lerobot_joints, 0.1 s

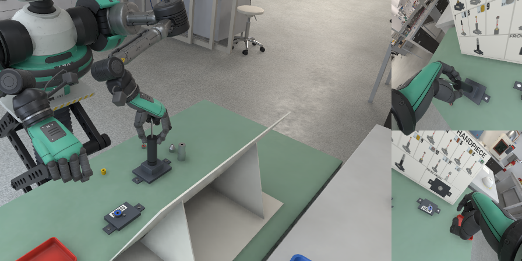R joints 102 70 -83 118 -112 69 -128, 530 -238 151, 3 6 -100, 100 0 3, 9, tips 17 30 107, 18 65 108, 7 43 74, -10 40 66, -22 39 60. L joints 114 12 -102 93 78 -105 132, 500 12 114, -1 -2 -100, -58 -81 2, 20, tips 14 -29 124, 24 -65 125, 6 -64 124, -10 -42 56, -22 -41 51. Torso joints 219. Base. Camera 1066 -528 656, -51 66 -55, 76 64 6
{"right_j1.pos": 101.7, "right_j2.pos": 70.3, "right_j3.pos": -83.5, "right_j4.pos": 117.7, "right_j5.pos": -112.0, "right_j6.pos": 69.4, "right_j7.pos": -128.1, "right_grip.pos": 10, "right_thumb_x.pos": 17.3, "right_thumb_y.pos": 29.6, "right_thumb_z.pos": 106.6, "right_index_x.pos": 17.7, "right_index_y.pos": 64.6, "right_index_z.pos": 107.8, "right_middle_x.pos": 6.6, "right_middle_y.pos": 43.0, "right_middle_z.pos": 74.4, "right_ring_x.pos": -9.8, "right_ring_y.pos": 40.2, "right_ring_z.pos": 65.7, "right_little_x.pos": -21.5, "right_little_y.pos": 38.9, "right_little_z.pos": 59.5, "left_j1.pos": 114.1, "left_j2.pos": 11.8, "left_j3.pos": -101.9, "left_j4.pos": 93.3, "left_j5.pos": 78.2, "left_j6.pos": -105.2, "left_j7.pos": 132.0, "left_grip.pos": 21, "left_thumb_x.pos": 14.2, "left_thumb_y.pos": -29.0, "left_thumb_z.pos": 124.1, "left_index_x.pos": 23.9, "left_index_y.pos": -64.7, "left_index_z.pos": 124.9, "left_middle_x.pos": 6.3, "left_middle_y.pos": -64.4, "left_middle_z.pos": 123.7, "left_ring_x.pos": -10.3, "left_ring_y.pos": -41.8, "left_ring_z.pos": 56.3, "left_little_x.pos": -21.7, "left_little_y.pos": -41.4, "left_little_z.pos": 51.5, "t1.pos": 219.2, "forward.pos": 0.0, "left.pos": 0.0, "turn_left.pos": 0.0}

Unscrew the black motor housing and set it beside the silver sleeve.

{"right_j1.pos": 101.1, "right_j2.pos": 70.0, "right_j3.pos": -83.9, "right_j4.pos": 117.4, "right_j5.pos": -112.5, "right_j6.pos": 68.8, "right_j7.pos": -127.9, "right_grip.pos": 10, "right_thumb_x.pos": 17.4, "right_thumb_y.pos": 29.0, "right_thumb_z.pos": 106.6, "right_index_x.pos": 17.6, "right_index_y.pos": 64.8, "right_index_z.pos": 107.9, "right_middle_x.pos": 6.6, "right_middle_y.pos": 43.1, "right_middle_z.pos": 74.6, "right_ring_x.pos": -9.9, "right_ring_y.pos": 40.1, "right_ring_z.pos": 65.2, "right_little_x.pos": -21.4, "right_little_y.pos": 38.9, "right_little_z.pos": 59.5, "left_j1.pos": 117.5, "left_j2.pos": 1.6, "left_j3.pos": -110.5, "left_j4.pos": 76.1, "left_j5.pos": 97.5, "left_j6.pos": -109.1, "left_j7.pos": 153.0, "left_grip.pos": 6, "left_thumb_x.pos": 18.2, "left_thumb_y.pos": -43.0, "left_thumb_z.pos": 120.1, "left_index_x.pos": 22.7, "left_index_y.pos": -58.4, "left_index_z.pos": 123.7, "left_middle_x.pos": 6.1, "left_middle_y.pos": -59.3, "left_middle_z.pos": 122.6, "left_ring_x.pos": -10.5, "left_ring_y.pos": -42.0, "left_ring_z.pos": 55.8, "left_little_x.pos": -21.7, "left_little_y.pos": -42.4, "left_little_z.pos": 50.5, "t1.pos": 223.4, "forward.pos": 0.0, "left.pos": 0.0, "turn_left.pos": 0.0}
